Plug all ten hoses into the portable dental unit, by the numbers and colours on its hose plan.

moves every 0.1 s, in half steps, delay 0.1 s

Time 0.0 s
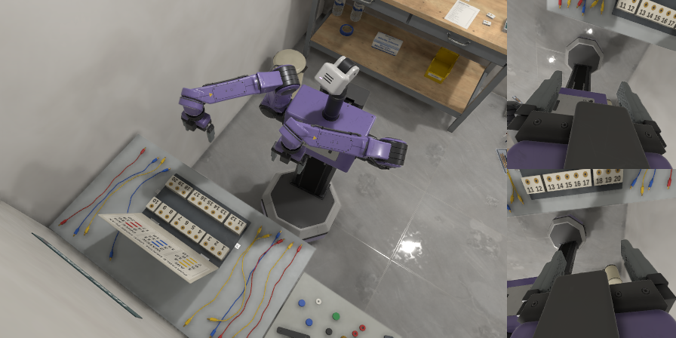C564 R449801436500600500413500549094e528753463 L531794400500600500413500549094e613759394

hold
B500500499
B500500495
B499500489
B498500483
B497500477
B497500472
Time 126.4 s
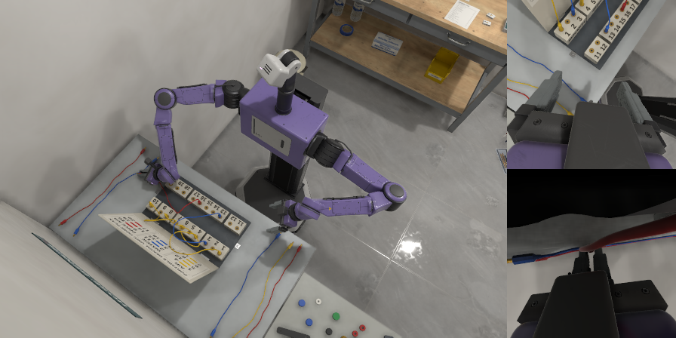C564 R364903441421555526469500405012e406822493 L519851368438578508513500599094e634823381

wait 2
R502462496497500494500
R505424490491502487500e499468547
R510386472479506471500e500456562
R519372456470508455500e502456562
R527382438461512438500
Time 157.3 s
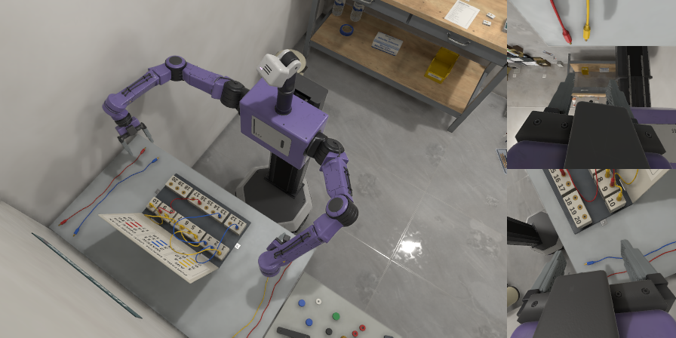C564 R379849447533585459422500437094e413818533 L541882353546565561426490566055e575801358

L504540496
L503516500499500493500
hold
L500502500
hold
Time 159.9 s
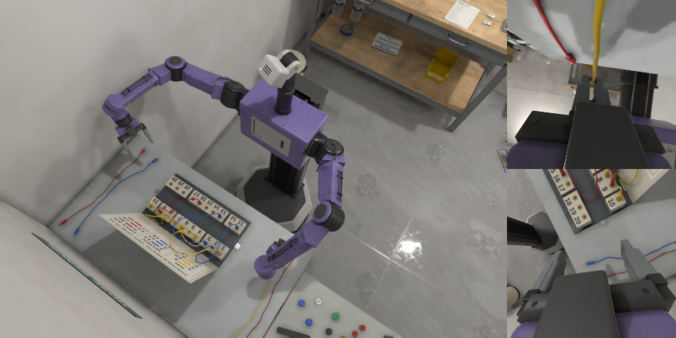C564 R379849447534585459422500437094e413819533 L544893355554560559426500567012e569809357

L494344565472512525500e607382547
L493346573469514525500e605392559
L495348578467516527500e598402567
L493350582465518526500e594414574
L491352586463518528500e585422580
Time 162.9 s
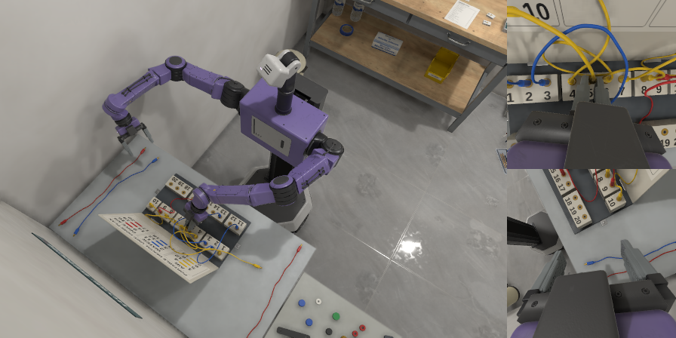C564 R379849447534585459422500437094e413819533 L431884367462585463430500571012e528802378

hold
hold
hold
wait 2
L503512500
L506524500
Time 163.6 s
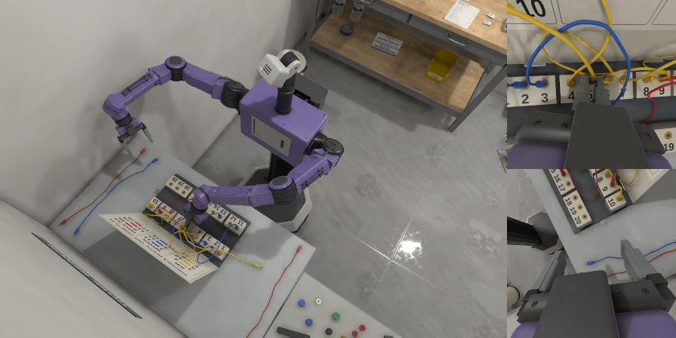C564 R379849447534585459422500437094e413819533 L431886367461584463430500572012e528804378

L506530500
L503530500
L501526501
L501524501
L501518501
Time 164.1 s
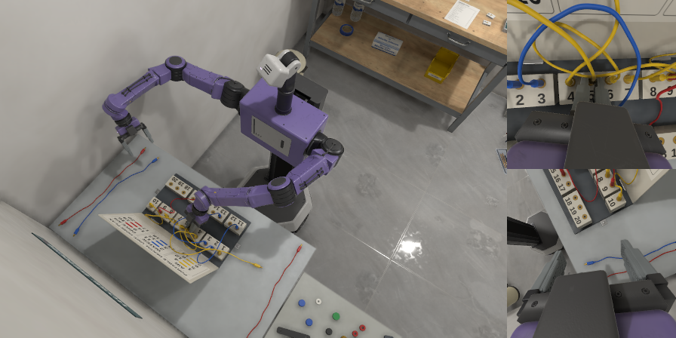C564 R379849447534585459422500437094e413819533 L431891367462584463430500572012e527806378

hold
L500508500501500499500
hold
hold
hold
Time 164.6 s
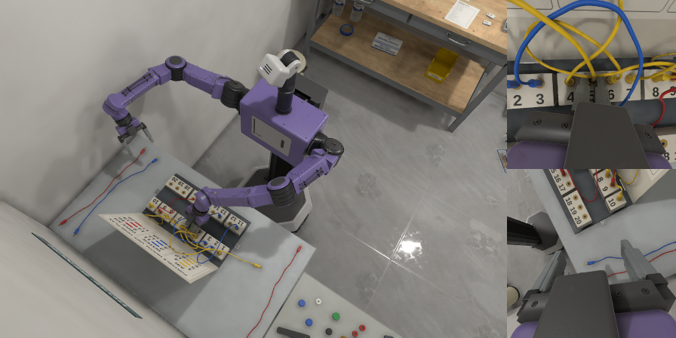C564 R379849447534585459422500437094e413819533 L431892367461584462430500571012e526807379

hold
L500516500503500497500
L501528499
L501536499503500494500
L503540497505500493500
L503538497
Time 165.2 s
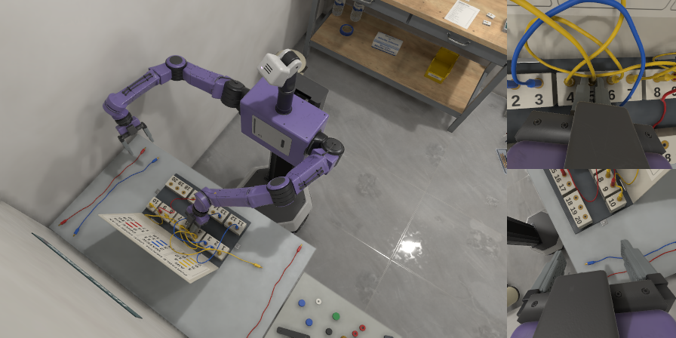C564 R379849448533585459422500437094e413818533 L432894367462584463430500571012e526808379

L503532497
hold
L503528497
L501516499503500497500
L500504500501500499500e502504496
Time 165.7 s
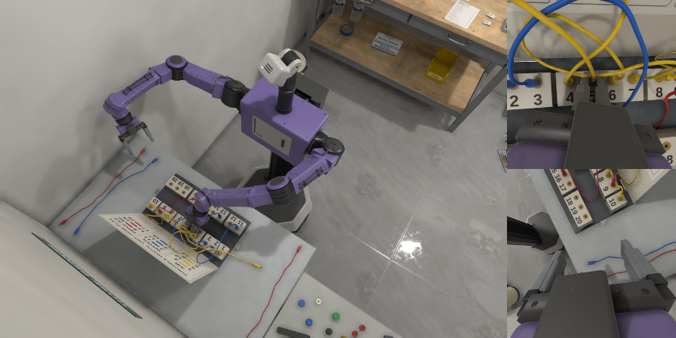C564 R380849448533585458422500437094e413819533 L432894367462585463430500571012e525809379

L500498500500500500500
L500494500500500500510
hold
hold
L500498500
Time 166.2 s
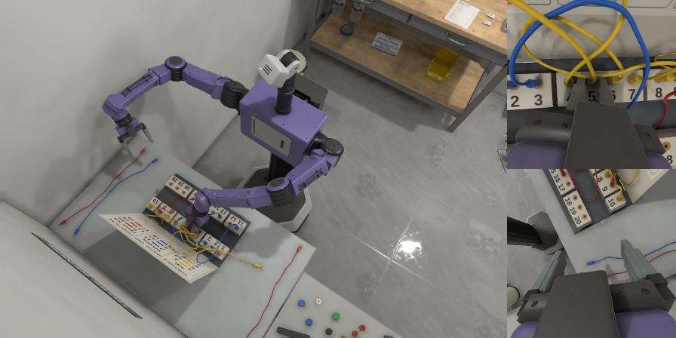C564 R379849447534585459422500437094e413819533 L431894367462585463430500571022e526808379

hold
hold
hold
hold
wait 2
L514464512
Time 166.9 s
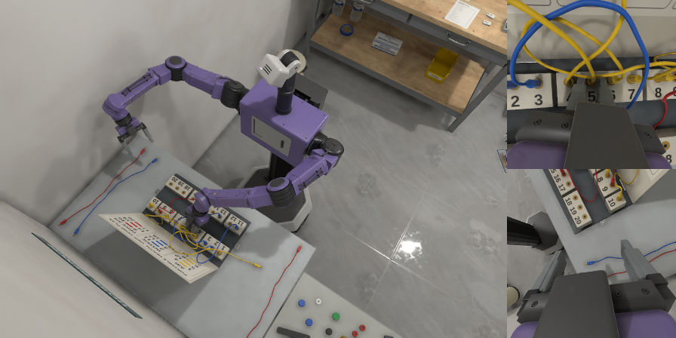C564 R379849447534585459422500437094e413819533 L431894367462585463430500571022e526808379

L527424524500502497500
L538378536499504493500e540412496
L549358537497506484500e547408498
L573362515498514464500e553422493
L600386483500524443500e556442485
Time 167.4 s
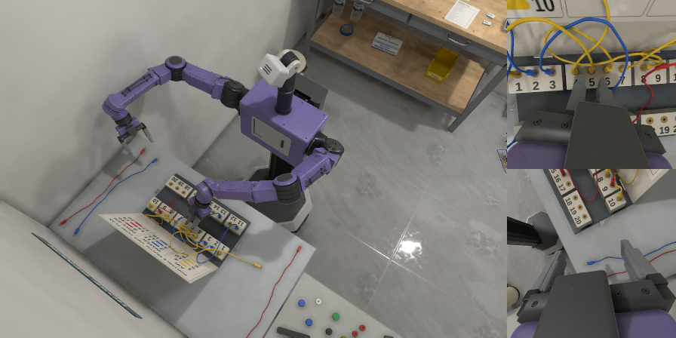C564 R379849447534585459422500437094e413818533 L436880371464585463431502572022e531797378

L627430447505534425500e554472473
L644470421512542414533e544498468
L655500406513546410500e536516465
L658516398515550409500e527526467
L658522398515554412500e526530469
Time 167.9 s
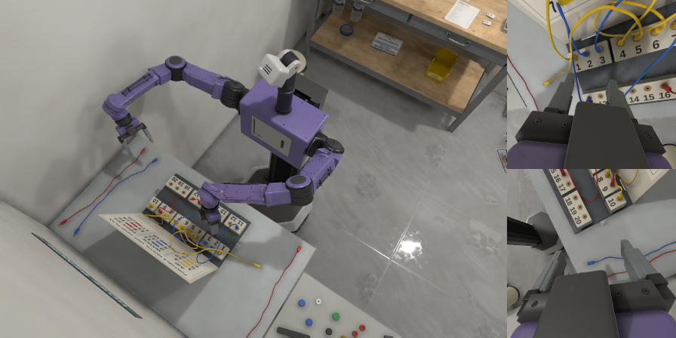C564 R379849447534585459422500437094e413818533 L458866363497595470455526585055e541791373

L657526396516558413500e523532471
L652532400519562416500e520536471
L647542403521562416500e517542474
L633564412524558419500e504560475
L613586425528552424500
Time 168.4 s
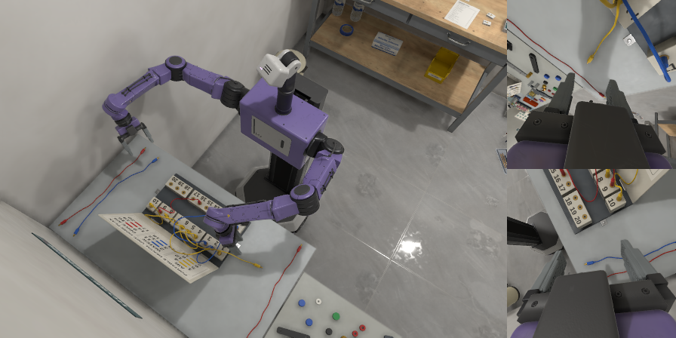C564 R379849447534585459422500437094e413818533 L490872342542586472512525596055e546797367

L581602446527540435500
L551602467524530449500
L526576484514518468500
L513544494
hold
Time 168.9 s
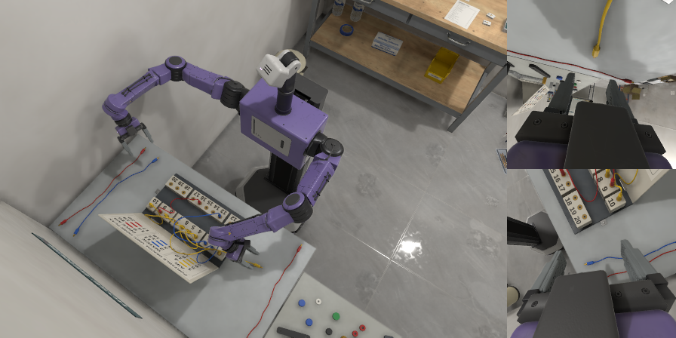C564 R379849447534585459422500437094e413818533 L503889333565571472539501592055e541812366

hold
hold
hold
L506520497500498500467
L512538495500496500500e503530494
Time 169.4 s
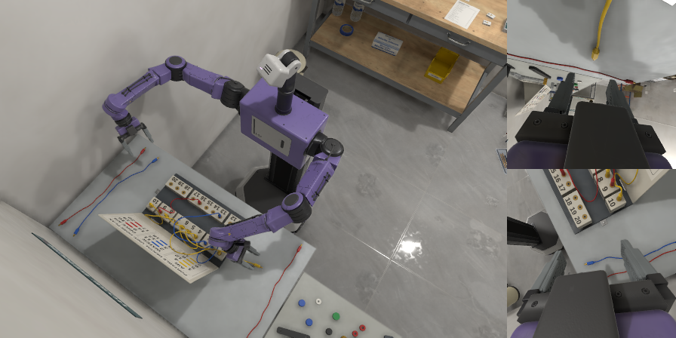C564 R379849447534585459422500437094e413818533 L504890333565570471540500592055e541814366

L516556494500494500500
L516560494500494500500
L512558495
L507552499
L503538500
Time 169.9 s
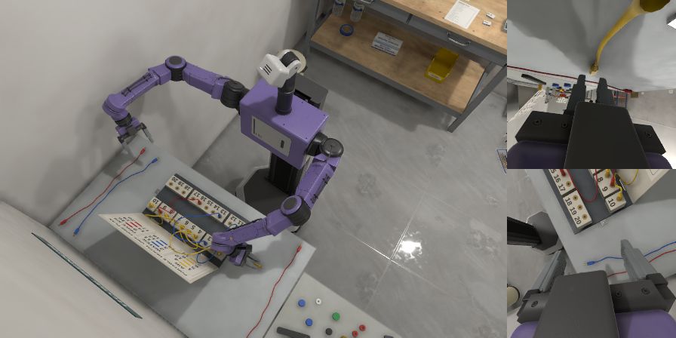C564 R379849447534585459422500437094e413818533 L506900332567570473537500593022e541820365

L500524500
L500512500
L500506500500500500479
hold
hold
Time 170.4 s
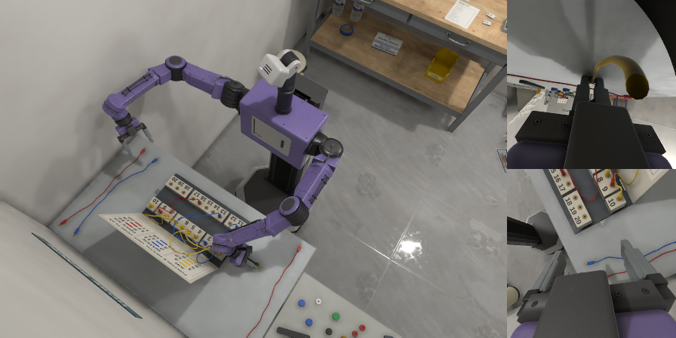C564 R379849447534585459422500437094e413818533 L506904332567570474537500593012e540823366

hold
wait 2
L497464506494496505500
L492426512485492513500e522436488
L481386530470482527500e536396489
L472372552458474540500e541376498
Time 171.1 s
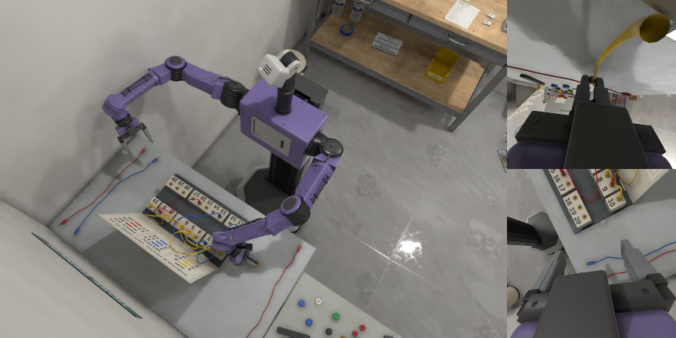C564 R379849447534585459422500437094e413818533 L506901332566570472536503593012e540820365

L462380574448464555500e536372510
L454398587443458562500e527378524
L451418595443452568500e518392532
L450432596445450574500
L451440601452450578500
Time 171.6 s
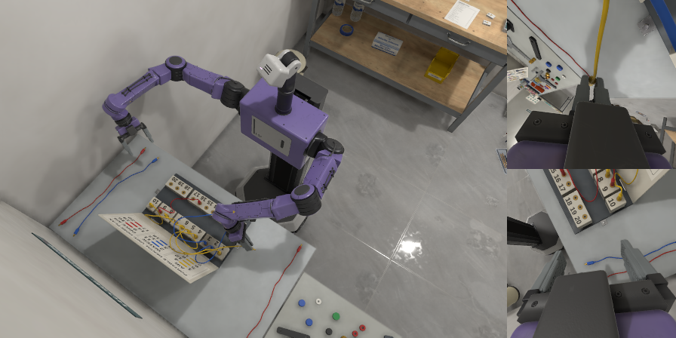C564 R379849447534585459422500437094e413819533 L499879345547578460508542590012e547797367

L451444604457454584500e515412546
L453448607467456589500e523420544
L453454607474460594500e528428543
L456460607485464597500e532436538
L458468605492470599500e531444537
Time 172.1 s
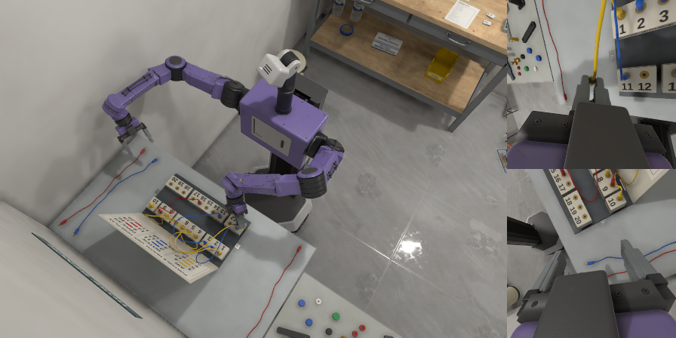C564 R379849447534585459422500437094e413818533 L488867367512583445448552567012e550780376

L457488598499472600500e520460528
L458514581502476598500e497480521
L458560543504480580500e467514505
L463598504504486555500e444546489
L467618476504490534500e436566477
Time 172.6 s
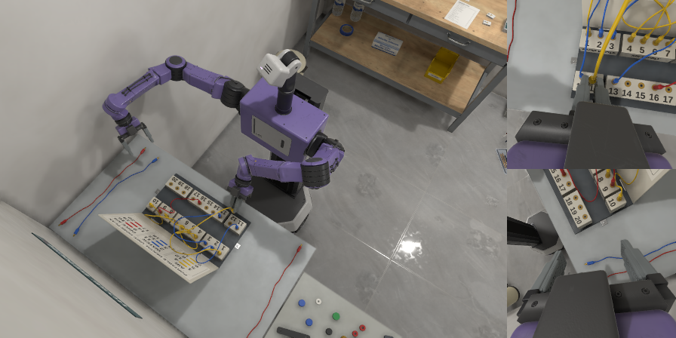C564 R379849447534585459422500437094e413818533 L480869382471576441416510554012e552772381

L474612465e442570474
L483578472
hold
hold
L501506499
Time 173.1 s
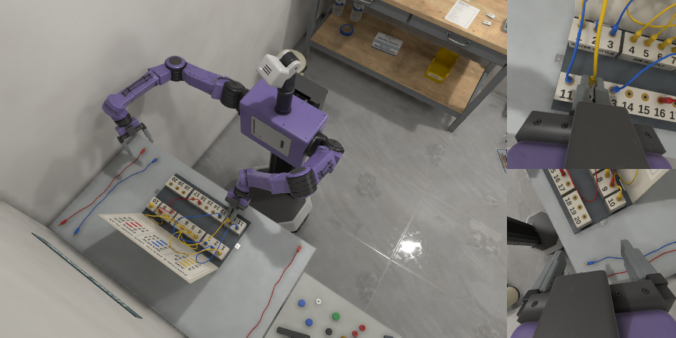C564 R379849447534585459422500437094e413818533 L476885378465573441414500551012e542783378

hold
hold
L500500497
hold
L501500499
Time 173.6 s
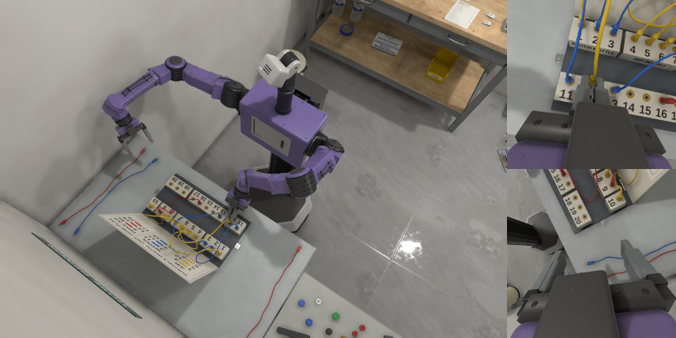C564 R379849447534585459422500437094e413818533 L476886378465573441414500551012e542784378

L501510499
L503522497
L503530497
L501530499
L500526500
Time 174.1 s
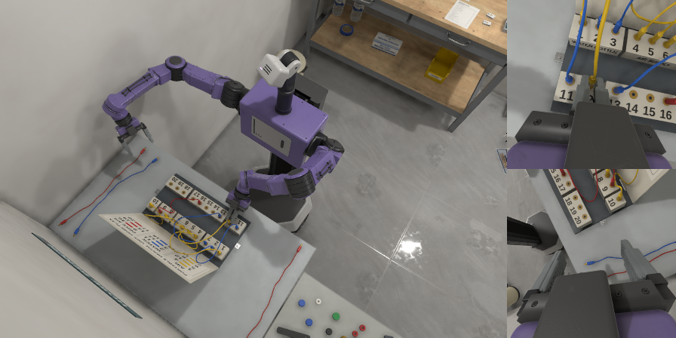C564 R379849447534585459422500437094e413818533 L476889377465573441414500551012e541785378

L500524500
hold
hold
hold
hold
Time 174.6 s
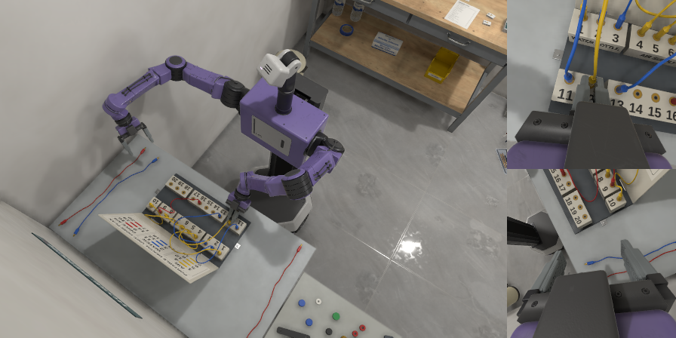C564 R379849447534585459422500437094e413818533 L476892377465573441414500551012e538787377

hold
L501514499503500500500
L501526499504500499500
L503532497506500497500
L502536496509500495500
hold
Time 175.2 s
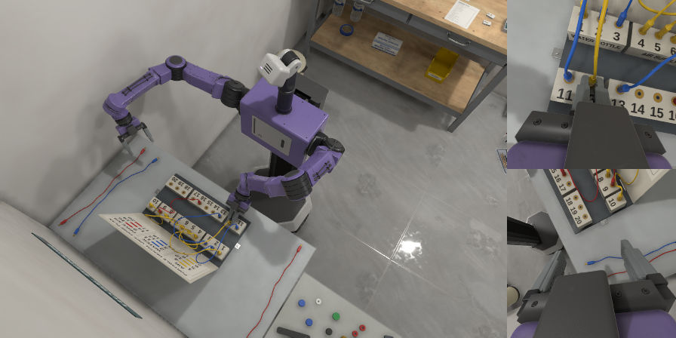C564 R379849448533585459422500437094e413818533 L476893377464573441414500551012e538789377

hold
hold
hold
L500514497503500497500
L500502500500500500500
L500498500
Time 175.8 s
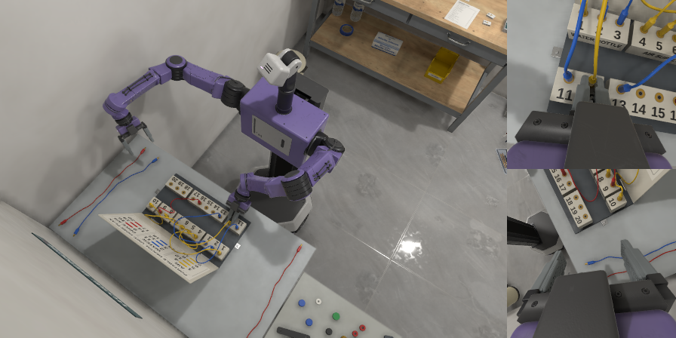C564 R379849448533585459422500437094e413818533 L476894377465573442414500551012e538789377

L499494499500500500510
hold
hold
L501498501
hold
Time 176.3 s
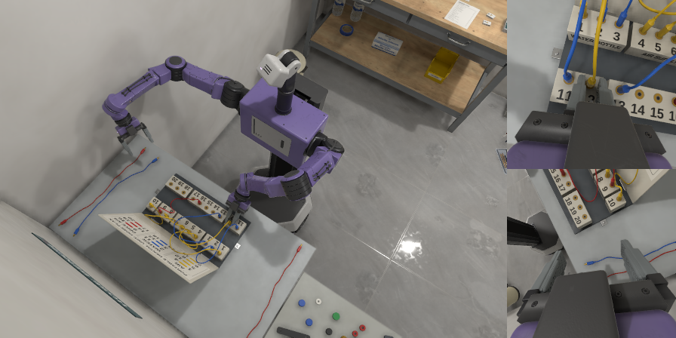C564 R379849447534585459422500437094e413819533 L476893377465573441414500551022e538788377

hold
R509508519512514486460 L512466519e517478504
R519516539524530470500 L522428537e535450512
R530526557540546458500 L531384550500502500500e561418520
R531532564555554453500 L535358554500504500500e584404527
R525538558566558457500 L535340544500508497500e609406523
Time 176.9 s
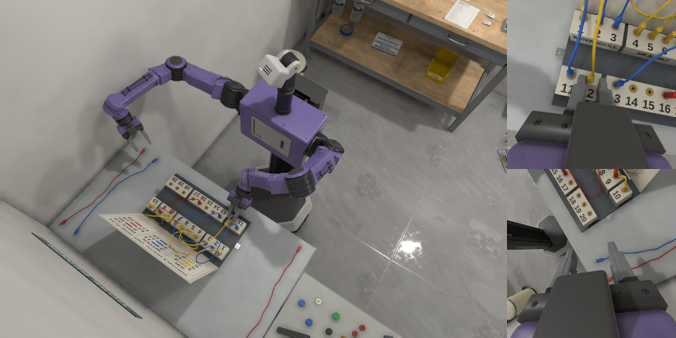C564 R381851451539584463416515447054e414819534 L478885381465573442414500552022e542783378

R516544548576558461500 L537334529502512496500e634420514
R505548533582556469500 L548342494505518490500e671450489
R497550521589554476500 L564356464508528485533e703490468
R487552509594550488500 L582380429510538481500e728542448
R477554499596546497500 L596406406510548481500e738592444
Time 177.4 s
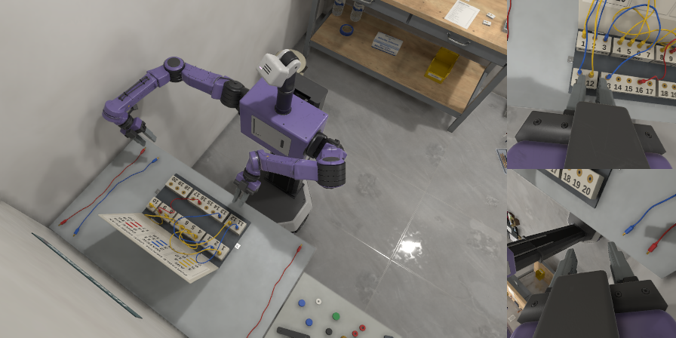C564 R384859461551585487414551498054e412818530 L486855385463576446419502559033e569769379

R472562493599542505500 L606432397509558483500e740642453
R469574490599542511500 L613452398508568490540
R471592491597540515500 L612470415506574500500
R474606492592538519500 L607484433504574510500
R481612493577530520500e506548357 L595494453501566516500
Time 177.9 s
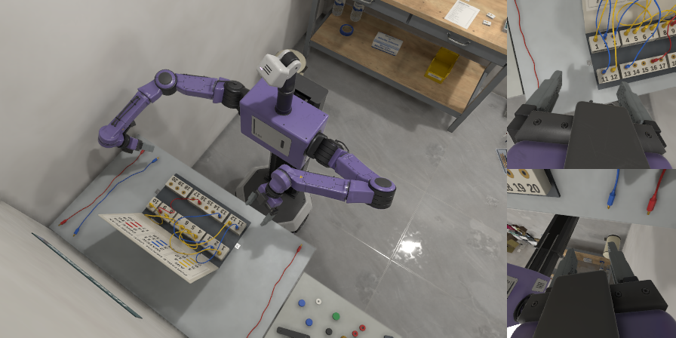C564 R379872460553580528422533553054e406813505 L506841367453582468448504585094e614794372

R488606495559524517500e510564383 L577498466499556517500
R493578498536514510500 L551502481498536513500
R496546501 L527502492498520507500
R499520501
L503500500
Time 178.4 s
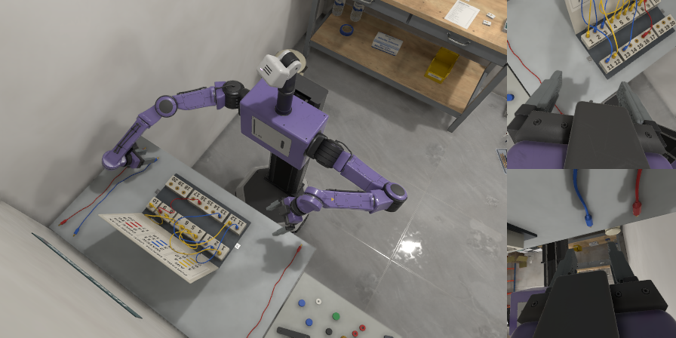C564 R376890459552570549430502571054e408822483 L520840361438577488480500598094e633822381

R500502500500500503500
hold
hold
R500500500
R501504501500500500468
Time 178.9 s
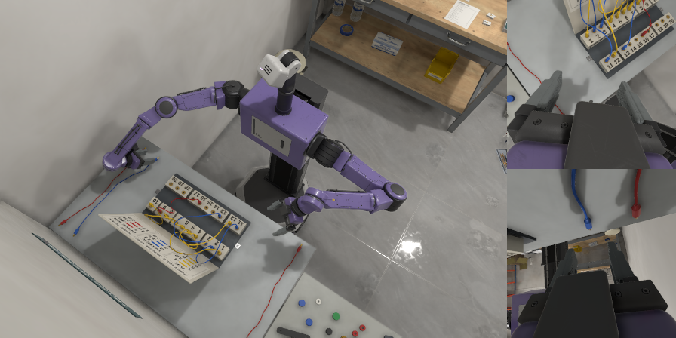C564 R376890459551570550430500571054e408822483 L520840361438577488481500598094e633822381

R505518506500502500500
R509536510500504500500
R512552513
R511558512500504500500 L500500500
R508556509
